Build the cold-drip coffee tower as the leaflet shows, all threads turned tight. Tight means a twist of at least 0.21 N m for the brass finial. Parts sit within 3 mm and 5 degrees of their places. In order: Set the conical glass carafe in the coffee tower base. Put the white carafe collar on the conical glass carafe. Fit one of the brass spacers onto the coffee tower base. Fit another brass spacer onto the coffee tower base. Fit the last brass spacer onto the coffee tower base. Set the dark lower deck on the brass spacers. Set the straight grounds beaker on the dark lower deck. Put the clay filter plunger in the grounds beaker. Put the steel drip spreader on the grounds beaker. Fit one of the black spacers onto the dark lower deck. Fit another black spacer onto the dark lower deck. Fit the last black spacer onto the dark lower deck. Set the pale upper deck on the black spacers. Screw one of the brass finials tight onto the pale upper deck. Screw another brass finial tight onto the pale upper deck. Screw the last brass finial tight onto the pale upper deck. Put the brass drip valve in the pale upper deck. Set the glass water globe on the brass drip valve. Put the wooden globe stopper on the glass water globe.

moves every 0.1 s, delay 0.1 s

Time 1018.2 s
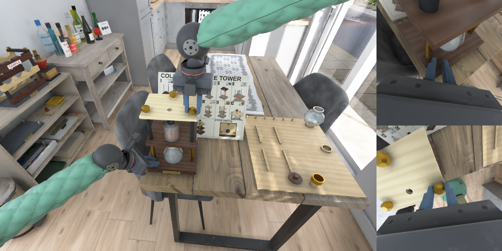C542 R503594372501600500592500461027e612484339 L467655368554570547565500424016e341639265

R500498499500553501500e484481493
R500498499500553500500
R500498499500551500500e480479493
R500498499500547500500
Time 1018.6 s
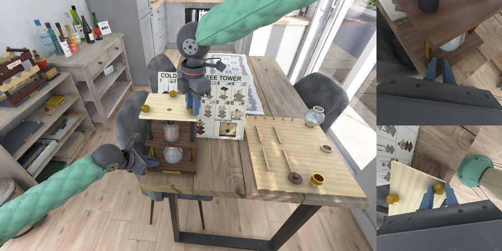C542 R503594372500600500545500411027e607477336 L467655368554570547565500424016e340639266

R500498499501531500500
R500498499501511500500
hold
hold
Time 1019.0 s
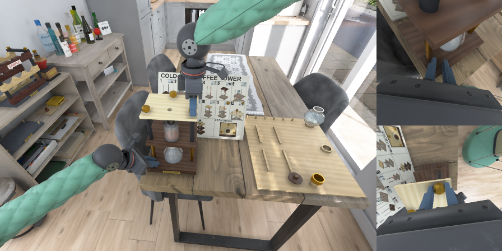C542 R504594372501600500501500400027e603471333 L467655368554570547565500424016e341639266

R500498499500500500515
hold
hold
hold
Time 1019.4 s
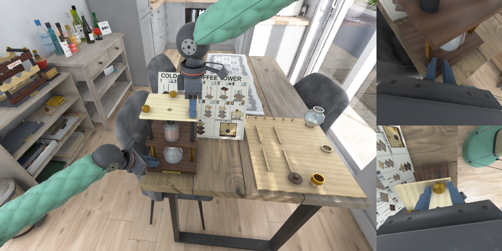C542 R503594372501600500501500400042e602470333 L467655368554570547565500424016e341639266

R502499499500488501500
R502499499500467500500e512520511
R502500499500453500500
R501500499500448500500e515527515
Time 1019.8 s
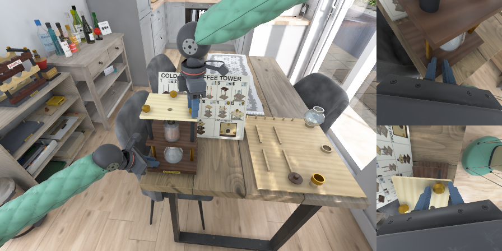C542 R504594372501600500531500405042e605473334 L467655368554570547565500424016e341639266

R501499500500447500500
R500498499500447500500e512525513
R501499499500447500500
R501499499500449500500e509524511
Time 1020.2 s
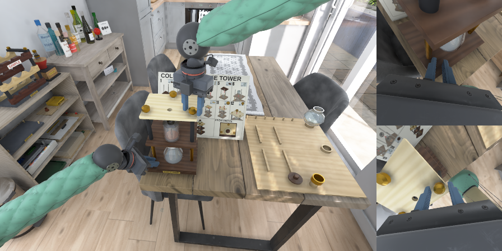C542 R503594372500600500590500456042e612484339 L467655368554570547565500424016e341639265

R501500499500449500500
R501499499500448500500e506523510
R501499499500448499500
R501499499500447500500e506520508
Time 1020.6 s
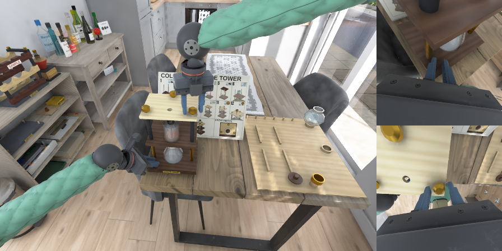C542 R503594372500600501595499531042e617493342 L467655368554570547565500424016e341639265

R501500499499449500500
R501499499500448500500e504519508
R500499499500448500500
R501499499500448500500e502518507
